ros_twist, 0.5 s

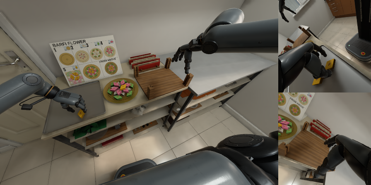R 498 -346 229, 0 0 -100, 100 0 0, 96, tips 17 -13 122, 29 106 123, 6 107 125, -18 107 121. L 478 239 45, 0 0 -100, 16 99 0, 32, tips 17 -13 123, 27 -80 125, 6 -44 75, -13 -40 66. Camera 126 -20 501, 65 -17 -74, -25 -97 0

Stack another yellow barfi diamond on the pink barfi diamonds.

right_twist: {linear: {x: 0.000, y: 0.000, z: 0.000}, angular: {x: 0.00, y: 0.00, z: 0.00}}
right_gripper: {position: 0.096}
right_thumb: {thumb_x: 0.000, thumb_y: 0.000, thumb_z: 0.000}
right_index: {index_x: 0.000, index_y: 0.000, index_z: 0.000}
right_middle: {middle_x: 0.000, middle_y: 0.000, middle_z: 0.000}
right_ring: {ring_x: 0.000, ring_y: 0.000, ring_z: 0.000}
left_twist: {linear: {x: 0.000, y: -0.001, z: -0.034}, angular: {x: 0.00, y: 0.00, z: -0.02}}
left_gripper: {position: 0.022}
left_thumb: {thumb_x: 0.000, thumb_y: -0.015, thumb_z: 0.001}
left_index: {index_x: -0.001, index_y: 0.016, index_z: 0.000}
left_middle: {middle_x: 0.000, middle_y: 0.000, middle_z: 0.000}
left_ring: {ring_x: 0.000, ring_y: 0.000, ring_z: 0.000}
